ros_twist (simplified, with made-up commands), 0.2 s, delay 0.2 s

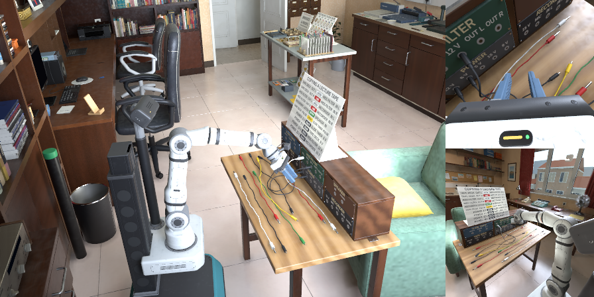R 617 -31 867, 58 -28 -77, -45 -89 -2, 32. Camera 257 -1567 1862, 3 88 -47, 100 -7 -7

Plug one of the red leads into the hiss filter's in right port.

twist: {linear: {x: 0.030, y: -0.156, z: -0.041}, angular: {x: -0.02, y: -0.03, z: -0.68}}
gripper: {position: 0.032}
